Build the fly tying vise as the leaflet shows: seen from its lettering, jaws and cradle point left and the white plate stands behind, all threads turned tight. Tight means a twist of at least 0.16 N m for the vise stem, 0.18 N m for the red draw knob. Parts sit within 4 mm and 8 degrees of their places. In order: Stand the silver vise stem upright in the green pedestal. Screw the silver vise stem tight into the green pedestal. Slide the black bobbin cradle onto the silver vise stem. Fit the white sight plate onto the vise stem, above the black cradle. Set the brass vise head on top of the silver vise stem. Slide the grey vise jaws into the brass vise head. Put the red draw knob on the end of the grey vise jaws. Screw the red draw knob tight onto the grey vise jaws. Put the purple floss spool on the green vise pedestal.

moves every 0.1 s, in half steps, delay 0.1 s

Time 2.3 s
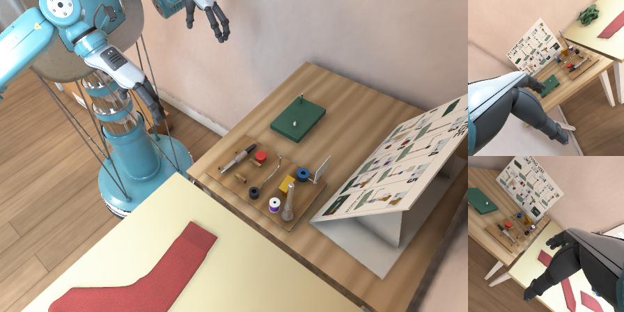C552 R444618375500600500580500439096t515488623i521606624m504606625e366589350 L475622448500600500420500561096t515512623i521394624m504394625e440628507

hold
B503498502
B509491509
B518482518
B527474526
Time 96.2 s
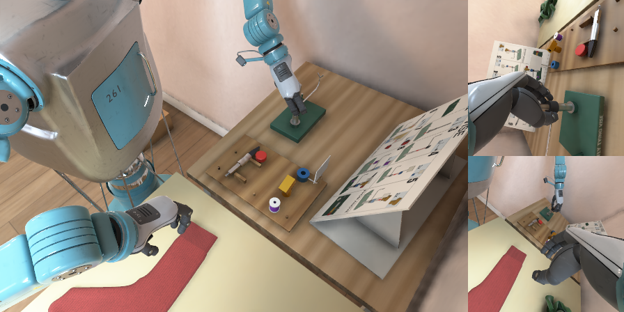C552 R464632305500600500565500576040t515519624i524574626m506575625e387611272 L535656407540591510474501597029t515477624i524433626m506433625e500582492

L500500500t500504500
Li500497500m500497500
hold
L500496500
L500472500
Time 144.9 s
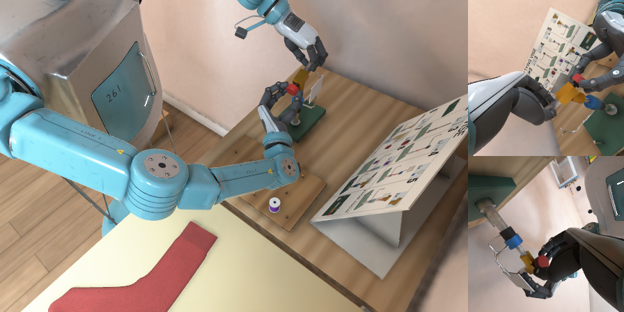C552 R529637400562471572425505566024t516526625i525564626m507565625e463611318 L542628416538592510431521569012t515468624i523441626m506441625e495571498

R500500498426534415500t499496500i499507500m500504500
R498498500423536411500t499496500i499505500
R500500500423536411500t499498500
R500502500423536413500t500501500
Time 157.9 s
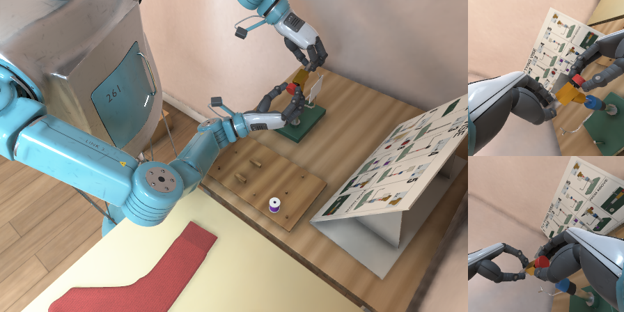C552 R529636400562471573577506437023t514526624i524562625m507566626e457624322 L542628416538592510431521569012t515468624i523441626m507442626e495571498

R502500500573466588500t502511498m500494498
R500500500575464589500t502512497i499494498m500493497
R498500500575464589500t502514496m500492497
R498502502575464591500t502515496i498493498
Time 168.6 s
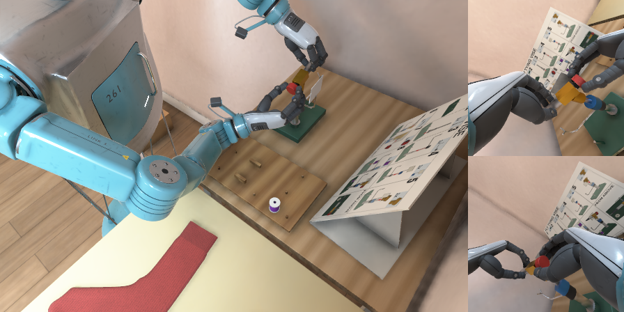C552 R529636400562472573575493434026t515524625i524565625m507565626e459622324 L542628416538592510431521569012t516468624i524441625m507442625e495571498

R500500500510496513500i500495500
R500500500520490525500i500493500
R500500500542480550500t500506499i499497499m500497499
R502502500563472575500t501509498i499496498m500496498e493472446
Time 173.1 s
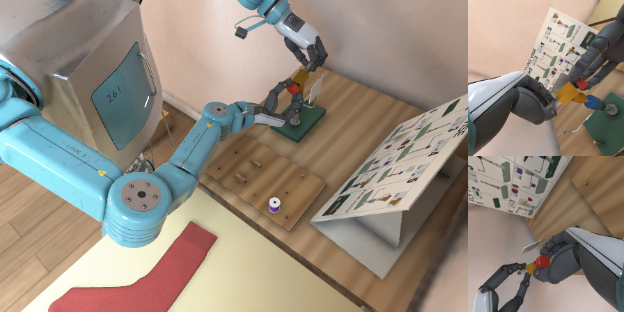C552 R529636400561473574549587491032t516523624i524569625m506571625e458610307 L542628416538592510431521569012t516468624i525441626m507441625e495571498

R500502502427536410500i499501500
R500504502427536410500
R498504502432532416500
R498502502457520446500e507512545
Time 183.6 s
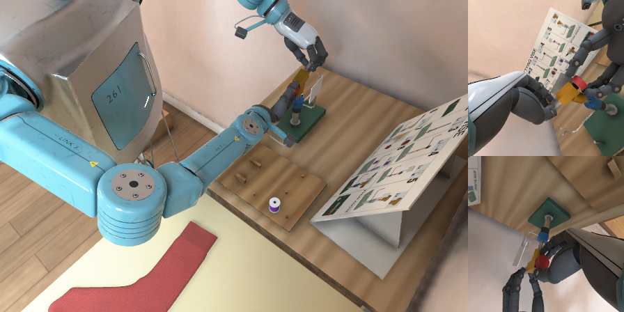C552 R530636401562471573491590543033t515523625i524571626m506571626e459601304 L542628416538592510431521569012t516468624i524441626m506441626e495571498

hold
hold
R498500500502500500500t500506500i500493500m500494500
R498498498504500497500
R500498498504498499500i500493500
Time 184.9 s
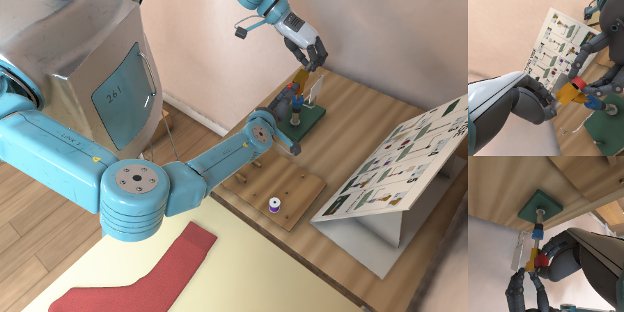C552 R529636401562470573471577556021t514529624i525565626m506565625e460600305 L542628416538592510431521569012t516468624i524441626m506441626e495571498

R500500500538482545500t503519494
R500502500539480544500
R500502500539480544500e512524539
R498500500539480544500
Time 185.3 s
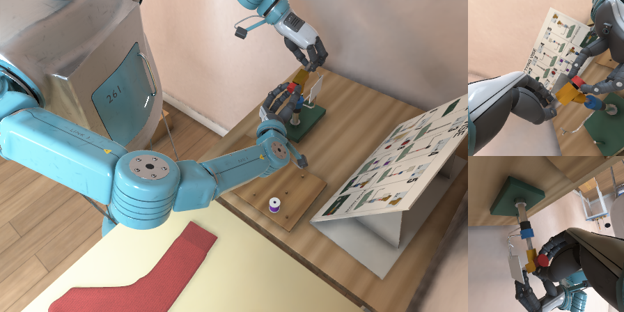C552 R529636401562470573445550567021t513529624i525565626m506564625e463602311 L542628416538592510431521569012t516468624i525441626m506441626e495571498

R498500500538482545500t506522493i497487496m500490496
R498500500539482544500t507525491i496485495m500489495
R498498500537482543500t508527490i496484495m500487495
R498498500524488526500
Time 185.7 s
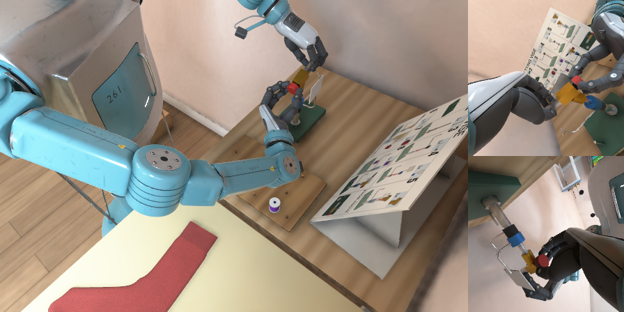C552 R530637401562470573425504566020t512529624i525564626m506564625e464609320 L542628416538592510431521569012t516468624i525441626m506441626e495571498

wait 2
Lt503482494m500508496
hold
Rt505514496i498492498m500494498
Rt500499500i500499500m500499500
Ri500501500m500501500
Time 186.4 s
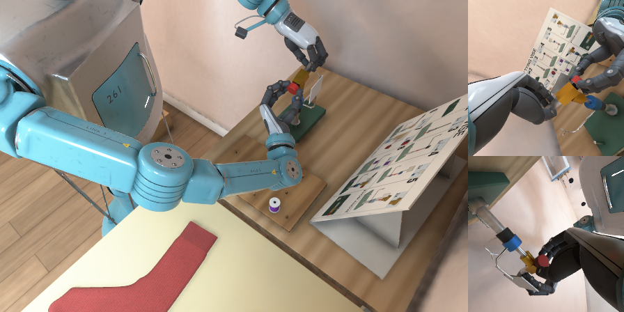C552 R530637401562470573423494563020t512529624i525564626m506564625e464613324 L542628416538592510431521569012t516468624i525441626m506441625e495571498

Rt500499500i500502500m500502500
Rt501499500i500502500m500503500
Rt501498500i499503500m500503500
Rt502495500i499507499m500505500
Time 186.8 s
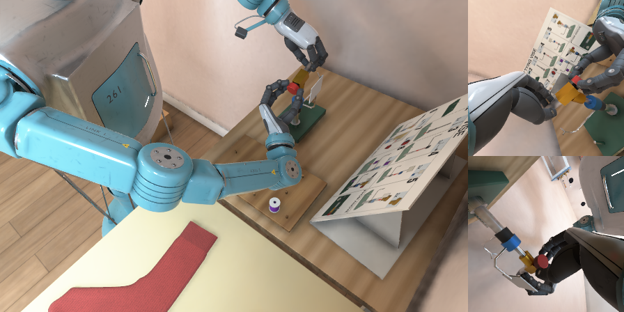C552 R529636401562470573423494563026t512525624i525567626m506567625e464613324 L542628416538592510431521569012t516468624i524441626m506441625e495571498

Rt502495500i499506499
Rt502498500i499503499
hold
Rt501501500i500499500
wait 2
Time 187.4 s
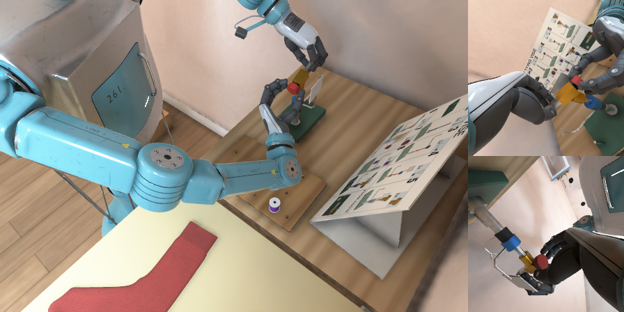C552 R529636401562469573423494563035t514522624i524572625m506571625e464613324 L542628416538592510431521569012t516468624i524441626m506441625e495571498

R500500500498500498500t501501500i500499500
R500500500495502493500
R500500500485508484500
R502500500477512473500
R502500500468516463500e500456462
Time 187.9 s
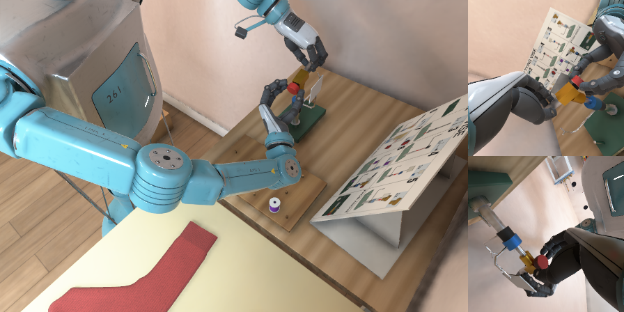C552 R529636401562470573424501565033t515523624i524571625m506571625e464611322 L542628416538592510431521569012t516468624i525441626m506441625e495571498

R500500500460518454500
R500500498458520450500
R500500498460520454500
R500500500473512472500
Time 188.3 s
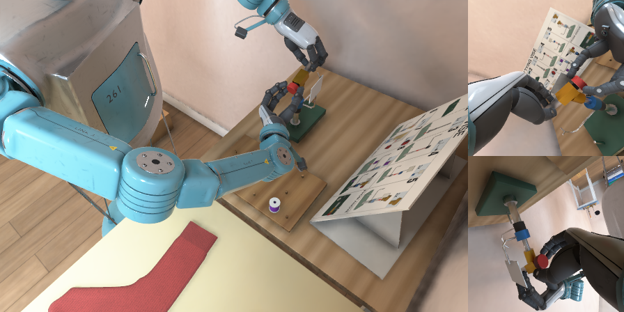C552 R529636401562469573437536569033t515523624i524571625m506571625e463603313 L542628416538592510431521569012t516468624i525441626m506441625e495571498

R500500500490504489500
hold
hold
hold
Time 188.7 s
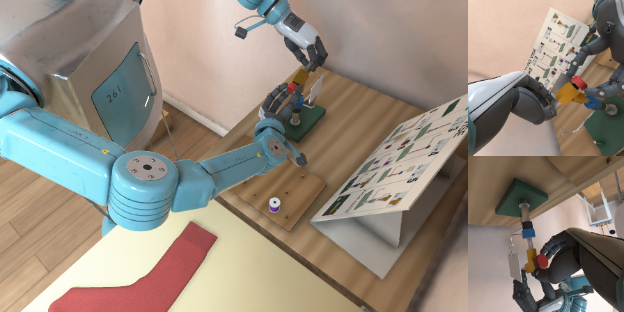C552 R529636401562469573450556566033t515523624i524571625m506571625e462601310 L542628416538592510431521569012t516468624i524441626m506441625e495571498

hold
Rt500503500i500498500m500497500
Rt500505500i500496500m500495500
R500500500500500502500i500496500m500495500
Rt500504500i500496500m500495500
R502500500503498504500t500501500i500501500m500495500
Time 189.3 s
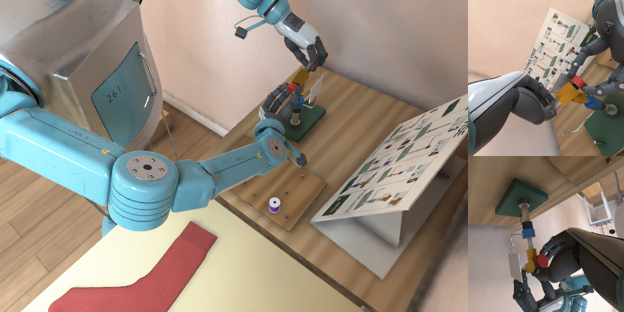C552 R529636401562470573450556566027t515526624i524568625m506568626e462600310 L542628416538592510431521569012t516468624i524441626m506441625e495571498

R502500500505498505500t500499500i500501500m500495500
R500500500510496513500t500505499i499497499m500498499
R500500500517492520500t501515496i499491498m500494497
R502500500525488528500t501517495
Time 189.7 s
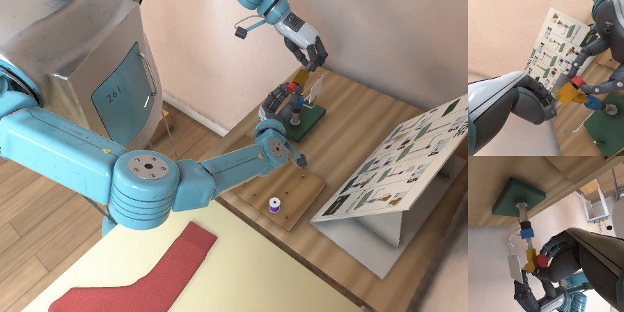C552 R529636401562470573446551567025t515526624i524568625m506564626e463601311 L542628416538592510431521569012t516468624i525441626m506441625e495571498

R502502500530486534500t502518495i499491498m500492497e507522533
R500502500530484536500t504518495m499491496
R500500500530484536500t506519495i498491498m499490496
R498500500532486535500t508522493i498491497m499489495
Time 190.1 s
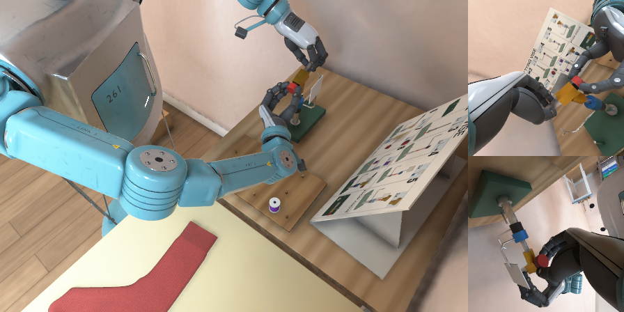C552 R529636401562470573431523568020t511529624i524565625m507564625e464606317 L542628416538592510431521569012t516468624i525441626m506441625e495571498

R498502500530486534500t509524492i498489497m500488495
R498502500520490521500t510525491i498487496
R498502500508496509500t511525491
Rt512525491i497488496
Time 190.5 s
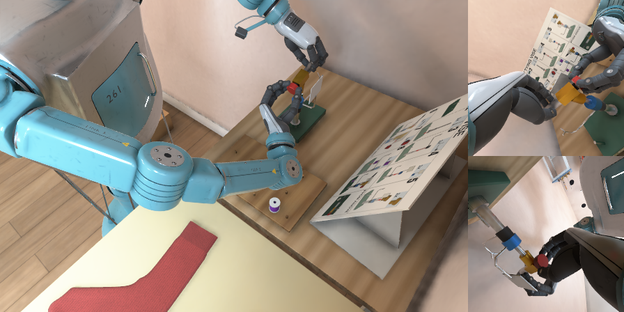C552 R529636401561469573422495563018t509530623i525565625m506562625e464613325 L542628416538592510431521569012t516468624i525441626m506441625e495571498

hold
Rt513525490
Rt507513497i498494499m499494498
Rt499500500i501500500m500499500
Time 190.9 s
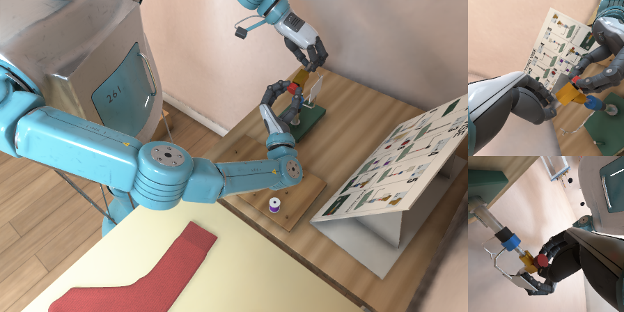C552 R529636401561470573422494563018t510531623i525565625m507562625e464613325 L542628416538592510431521569012t516468624i525441626m506441625e495571498

Rt500499500i500501500m500501500
Rt500499500i500502500m500502500
Rt501499500i500502500m500502500
Rt502498500i500503500m500503500
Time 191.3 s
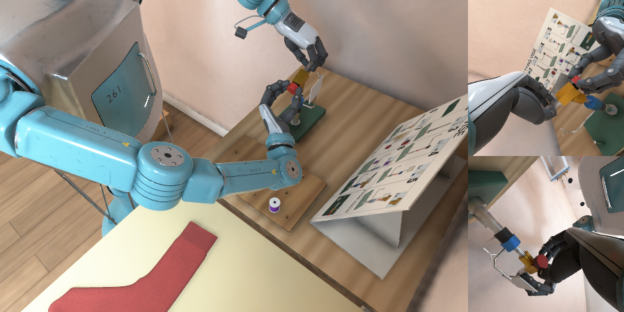C552 R529636401561470573422494563023t508528624i525567625m506564625e464613325 L542628416538592510431521569012t516468624i525441626m506441625e495571498

Rt504494500i500505500m500506500
Rt507494500i499503500
hold
Rt503499500
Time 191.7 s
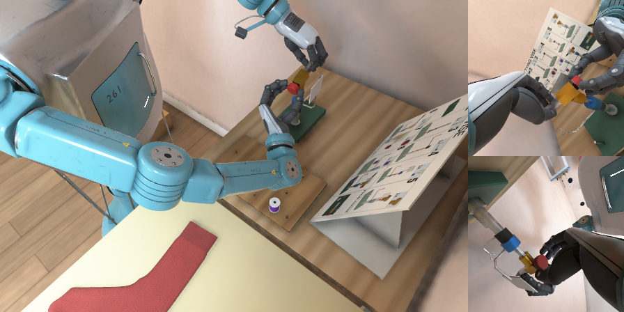C552 R529636401561470573422493563032t512523624i525571625m506569625e464613325 L542628416538592510431521569012t516468624i525441626m506441625e495571498

Ri499500500m500501500
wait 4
R502498500
hold
hold
hold
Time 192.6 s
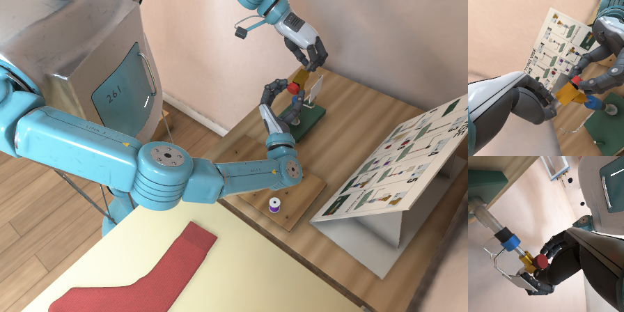C552 R529636401561470573422493563034t515522624i524571625m506571625e464613325 L542628416538592510431521569012t516468624i525441626m506441625e495571498

R500500500498502498500t501501500m500499500
R500500500495504493500t501505500i500498500m500498500
R500500500485508482500t500501500i500499500m500499500 Lt504482494i498511496
R502502500476512474500t500504500i500497500m500498500
R502500500468516463500t500498500i500501500m500501500e500456462
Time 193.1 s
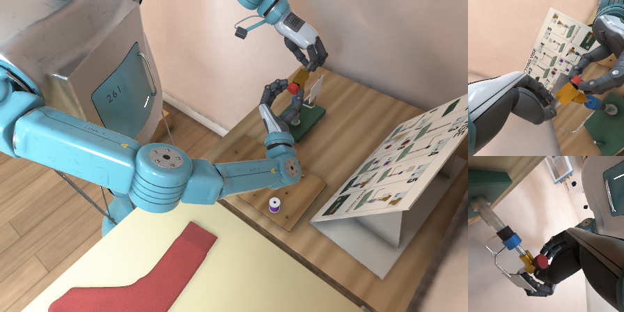C552 R529636401562470573424501565030t515525624i524570625m506570625e464611322 L542628416538592510431521569012t516468624i525441626m506441625e495571498

R500500500460518454500
R500500500458520450500
R500500498460520454500
R500498498475512472500
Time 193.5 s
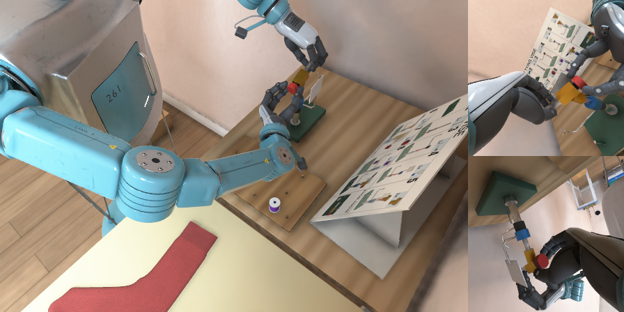C552 R529636401562470573440541568032t515523624i524570625m506571625e463602313 L542628416538592510431521569012t516468624i525441626m506441625e495571498

R500500500490504489500
hold
hold
hold
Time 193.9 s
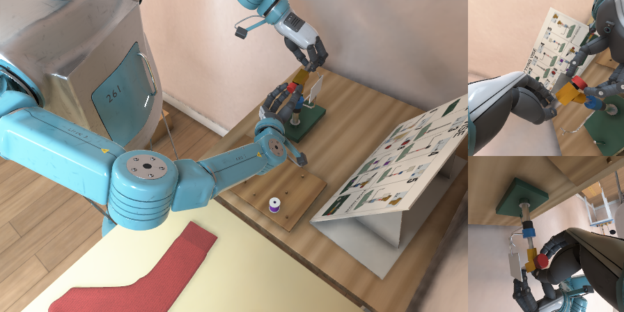C552 R529636401562469573450556566033t515523624i524571625m506571625e462600310 L542628416538592510431521569012t516468624i525441626m506441625e495571498

R502502500500500502500t500504500i500495500m500495500
R502502500502500502500
R500502500502500502500
R500500500502500502500t500503501i500501500m500495500
R500500498503500504500i500501500m500501500
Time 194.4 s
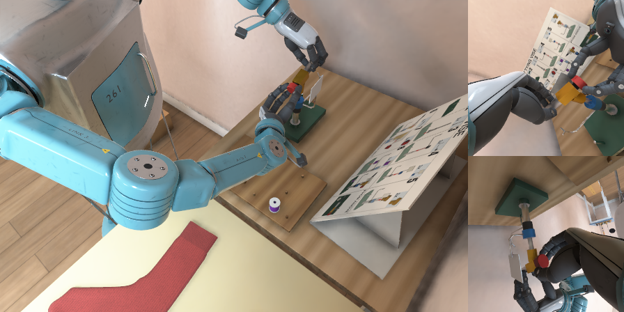C552 R529636401562469572450555566026t515526624i524567625m506567625e462601310 L542628416538592510431521569012t516468624i525441626m506441625e495571498

R502500498505498505500t500507499i499495499m500496499
R502500500510494513500t501517494i499489497m499491496
R500500500518490521500t502520493i498487497m499488495
R500500500525488528500t502515495i499490497m500491496
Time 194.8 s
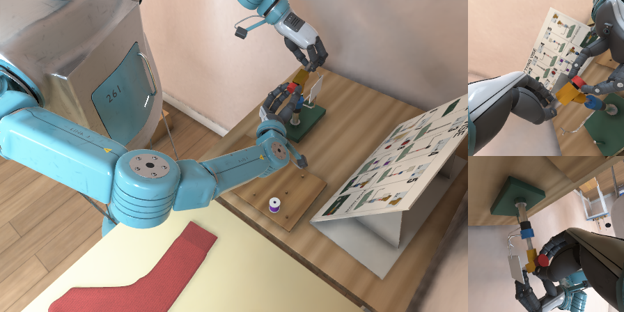C552 R530636401562470572444548568021t515529624i524566625m506565625e463601311 L542628416538592510431521569012t516468624i525441626m506441625e495571498

R500500500527486532500t503516495i498489497m500490497
R498500500530486536500t505519494i498488497m500489496e507526533
R498498500532486535500t507522493i497487497m499488496
R500500500532486535500t508525491i497486496m499487495
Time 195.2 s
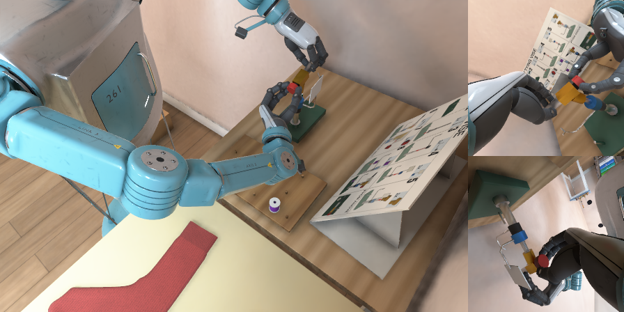C552 R530636401562470572429518568020t511529623i525565625m507564625e464606317 L542628416538592510431521569012t516468624i525441626m506441625e495571498

R500500498530486534500t510525491
R500500498520490521500
Rt512525491
R500502500502500502500
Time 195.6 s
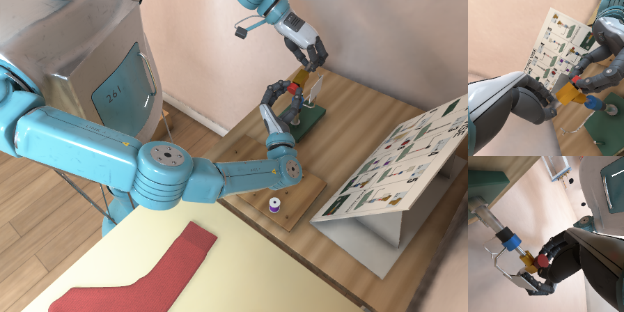C552 R530636401562470573423494563018t509530623i525564625m506563625e464612325 L542628416538592510431521569012t516468624i525441626m506441625e495571498

hold
Rt514525491
Rt507513497i498493498m500495498
Rt499500500i500499500m500499500
Rt500499500i500501500m500501500
Rt501499500i500502500m500501500
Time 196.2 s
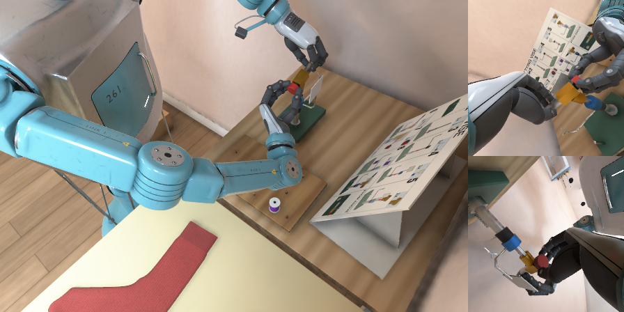C552 R529636401562470573423494563020t508528624i525564626m506563625e464613325 L542628416538592510431521569012t516468624i525441626m506441625e495571498

Rt502499500i500503500m500502500
Rt502498500i500503500m500502500
Rt504494500i499506500m500506500
R500500500t505494501i499504500m500507500
Rt505497501
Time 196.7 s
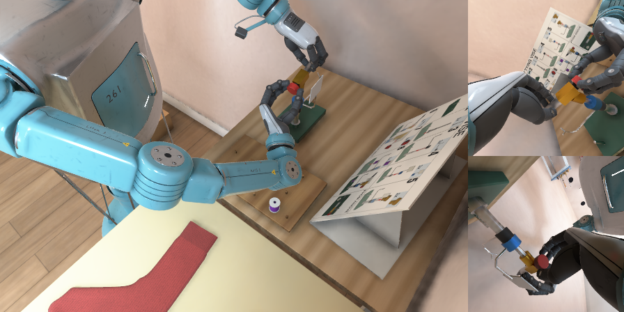C552 R529636401562470572423493563027t510525624i525569626m506567625e464613325 L542628416538592510431521569012t516468624i525441626m506441625e495571498

Rm500502500
hold
hold
L500500500
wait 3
Rt501499500i500501500 Lt502489497i498507498m500504499
Lt500498500i500501500m500501500
Lt500501500i500499500m500499500
Lt500501500i500498500m500499500
Lt500502500i500498500m500498500
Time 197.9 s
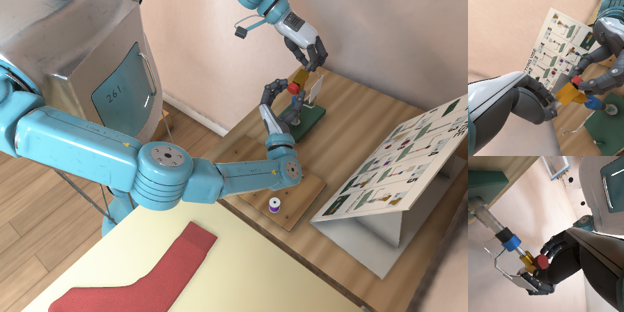C552 R529636401562470572423493563035t515522624i524572626m506572625e464613325 L542628416538592510431521569015t516470624i525440626m507440626e495571498

Lt500502500i500497500m500497500
Lt500507499i500492499m500491499
Lt500511500i499488500m500488500
Lt499508500i499490500m500490500
hold
